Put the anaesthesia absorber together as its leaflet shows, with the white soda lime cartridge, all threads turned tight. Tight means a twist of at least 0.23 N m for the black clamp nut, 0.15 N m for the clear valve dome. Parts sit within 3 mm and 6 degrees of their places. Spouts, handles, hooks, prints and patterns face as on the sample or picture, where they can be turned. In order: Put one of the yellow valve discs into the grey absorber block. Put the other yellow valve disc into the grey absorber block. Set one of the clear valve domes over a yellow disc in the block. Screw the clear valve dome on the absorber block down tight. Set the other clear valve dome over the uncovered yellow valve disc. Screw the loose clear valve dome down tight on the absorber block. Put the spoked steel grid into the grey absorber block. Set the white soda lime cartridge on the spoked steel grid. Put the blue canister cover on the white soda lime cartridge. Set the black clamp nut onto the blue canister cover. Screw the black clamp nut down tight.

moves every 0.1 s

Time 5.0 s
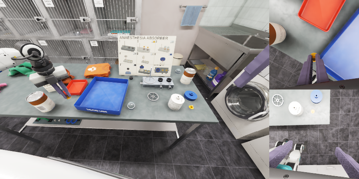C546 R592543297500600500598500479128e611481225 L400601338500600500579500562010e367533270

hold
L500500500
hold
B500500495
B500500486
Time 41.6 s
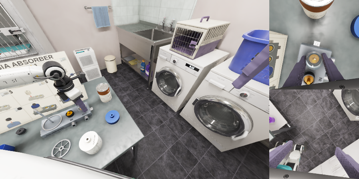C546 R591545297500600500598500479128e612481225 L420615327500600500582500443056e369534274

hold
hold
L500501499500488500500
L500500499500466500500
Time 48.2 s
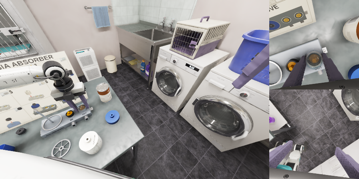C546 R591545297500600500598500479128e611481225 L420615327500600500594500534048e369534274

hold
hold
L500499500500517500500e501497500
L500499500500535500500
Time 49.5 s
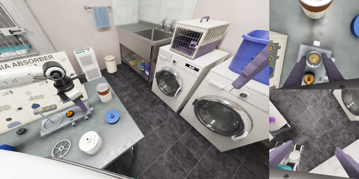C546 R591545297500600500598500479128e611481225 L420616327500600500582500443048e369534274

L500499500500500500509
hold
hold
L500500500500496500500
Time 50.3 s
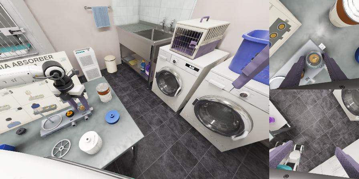C546 R591545297500600500598500479128e611481225 L420615327500600500600500505057e369533274

L500500500499446500500
L500500500500446500500
Re500501500 L500500500501446500500e500498499
L500500500500446500500
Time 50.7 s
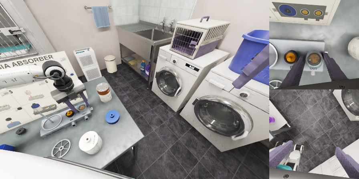C546 R591544297500600500598500479128e611481225 L420615327500600500563500577057e369533274

L500500500500446500500
L500501499500446500500
L500500500500446500500
L500500500500446500500
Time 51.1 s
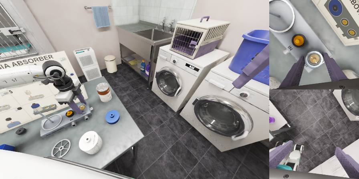C546 R591544297500600500598500479128e611481225 L420615327500600499485500599057e369534274

L500500500500446500500e500498499
L500500500500446500500
L500499501500446500500
L500500500500446500500
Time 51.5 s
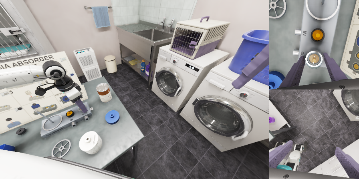C546 R591545297500600500598500479128e611481225 L420615327500600499423500564057e369534274

L500500500500446500500
L500500500500446500500
Re500501500 L500500500500446500500e500497500
L500500500500446501500
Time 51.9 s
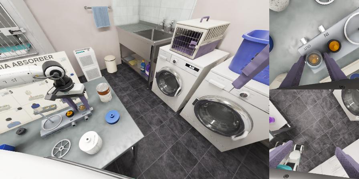C546 R591545297500600500598500479128e611481225 L420615327500600500403500476057e369533274

L500499500500446501500
L500500499500446500500
L500501500500446500500
L500500501500446500500
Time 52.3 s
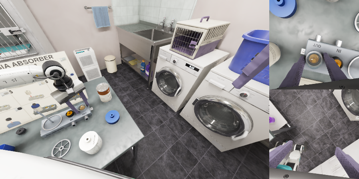C546 R591545297500600500598500479128e611481225 L420615327500600500452500412057e369534274

L500500500500446500500
Re500501500 L500500500500446500500e500497500
L500500500500446500500
L500499500500449500484
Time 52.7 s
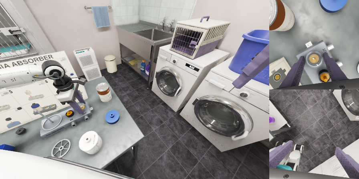C546 R591544297500600500598500479128e611481225 L420615327500600500523500403057e369533274

L500500499500469500500
L500500500500490500500
hold
L500501500500504500500
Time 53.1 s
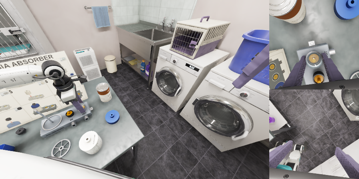C546 R591544297500600500598500479128e611481225 L420615327500600500548500412048e369533274

L500501500500523500492
L500501500500544500500
L500501500500553500500
L500501500500555500500
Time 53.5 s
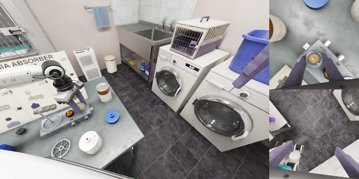C546 R591544297500600500598500479128e611481225 L420615327500600500485500401048e369534274

L500501500500554500500e501497501
L500500500500554500500
L500500500500555500500
L500500500500555500500
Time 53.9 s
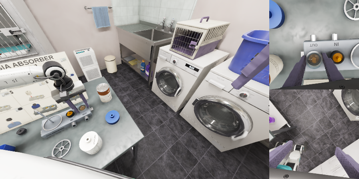C546 R591545297500600500598500479128e611481225 L420616327500600500416500446048e369534274

L500500500500554500500
L500500500500550500500
L500500500500531500500
L500500500500511500500
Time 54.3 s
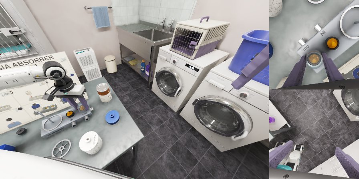C546 R591545297500600500598500479128e612481225 L420616327500600500400500501048e369535274

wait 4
L500501500
hold
hold
L500501500500523500500
L500501500500546500500
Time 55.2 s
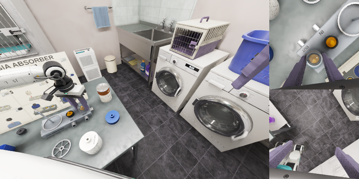C546 R591545297500600500598500479128e611481225 L420616327500600500401500516048e369535274

L500501500500554500500
L500501500500554500500
L500501500500554500500
L500501500500555500500
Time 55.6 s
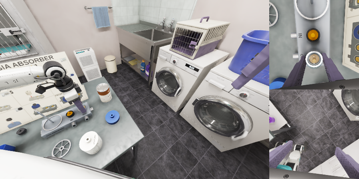C546 R591545297500600500598500479128e611481225 L420616327500600500437500577048e369535274

L500501500500555500500e499498499
L500501500500554499500
L500501500500554499500
L500501500500551500500
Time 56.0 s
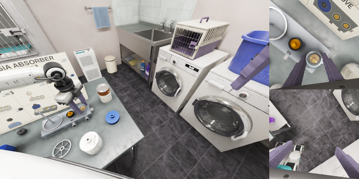C546 R591546297500600500598500479128e612481225 L420617327500600500515500599048e369536274

L500501500500531500500
L500501500500511500500
hold
hold
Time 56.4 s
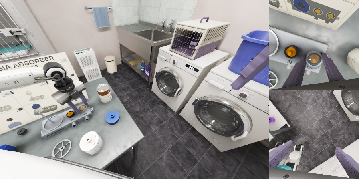C546 R591546297500600500598500479128e612481225 L420617327500600500551500586048e369536274

L500501500500523500500
L500501500500546500500
Re499500500 L500501500500553500500e500497500
L500500500500553500500
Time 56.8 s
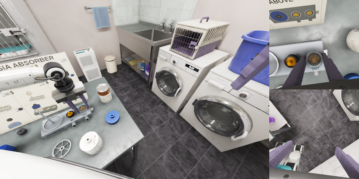C546 R591546297500600500598500479128e612481225 L420617327500600500588500548049e369535274

L500500500500555500500
L500500500500556500500
L500500500500556500500
L500500500500552500500
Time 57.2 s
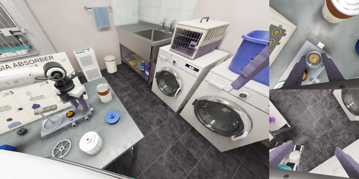C546 R591546297500600500598500479128e611481225 L420617327500600500595500468048e369535274

L500500500500531500500
L500500500500512500500
hold
hold
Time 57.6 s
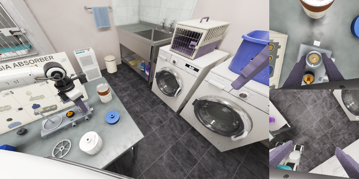C546 R591546297500600500598500479128e611481225 L420617327500600500583500444048e369536274

L500500500500501500510
L500500500500501500509
hold
hold
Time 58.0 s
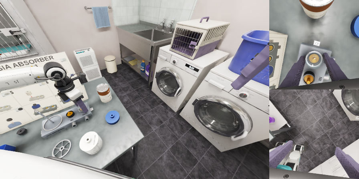C546 R591546297500600500598500479128e611481225 L420617327500600500582500443057e369536274

L500500500500497500500
L500500500500480500500
Re500501500 L500500500500461500500e500497500
L500500500500452500500
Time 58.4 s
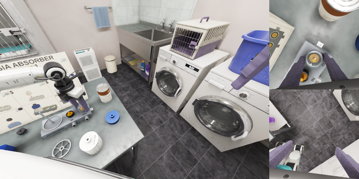C546 R591545297500600500598500479128e611481225 L420616327500600500598500480057e369535274

L501499500500455500500
L500500499500472500500
hold
hold
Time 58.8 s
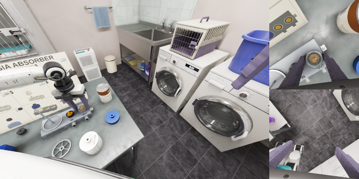C546 R591545297500600500598500479128e611481225 L420616327500600500599500515057e369535274

L500500501500500500484
hold
hold
hold
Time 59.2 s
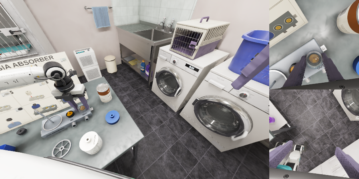C546 R591545297500600500598500479128e611481225 L420616327500600500599500515047e369535274

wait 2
L500500500500503500493
L500500500500513500504
L500500499500523500500
L500500499500519500500
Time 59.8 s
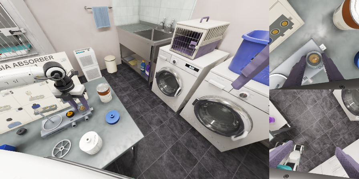C546 R591545297500600500598500479128e611481225 L420616327500600500600500499048e369535274

hold
hold
hold
hold
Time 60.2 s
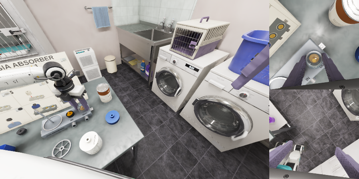C546 R591545297500600500598500479128e611481225 L420616327500600500600500493048e369535274

L500500500500502500513
hold
hold
hold
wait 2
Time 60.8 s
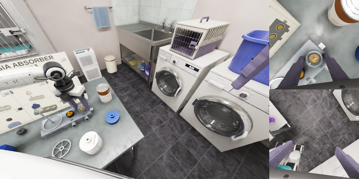C546 R591545297500600500598500479128e611481225 L420616327500600500600500491061e369535274

L500490500
L501478500500499500500
L502468497500494500500
L505464491500487500500
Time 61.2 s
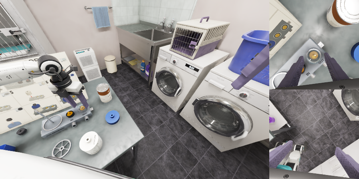C546 R591545297500600500598500479128e611481225 L421610327500600500600500493061e369534273

L513471480500476500500
L519484472499468500500
L517497475499474500500
L511505483500484500500
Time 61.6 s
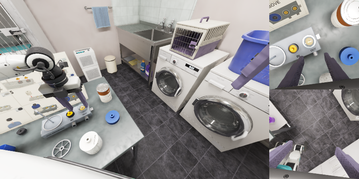C546 R591545297500600500598500479128e611481225 L427599317500600500594500533061e368533271

L505505492499492500500
L502502498
hold
hold
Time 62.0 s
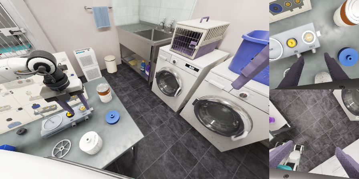C546 R591545297500600500598500479128e611481225 L429601315500600499592500540061e368533271

hold
B500500506
B500500516
B500500527
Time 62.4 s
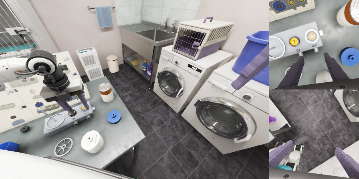C546 R591545297500600500598500479128e611481224 L429601315500600499592501540061e368533273

R499500501 L499501499 B500500538
L499500499 B500500548
L499500500500499500500 B500500556
R499500500 L499500500 B500500563
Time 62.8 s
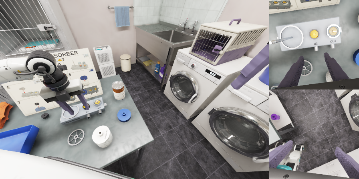C546 R591546298500600500598500479128e611481222 L429601314500600499591500541061e369533274

B500500569
B500500573
B500500575
B500500576
